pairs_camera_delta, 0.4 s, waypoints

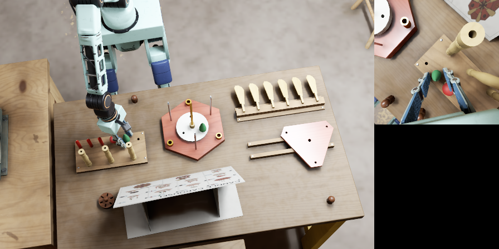R -236 51 1876, 21 47 86, -37 85 -38, 42. Base. Camera 1747, -4 -43 -90

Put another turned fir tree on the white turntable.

position x=+0 y=+0 z=-1 rotation rx=+0.2 ry=-0.2 rz=+0.2 grip=-40
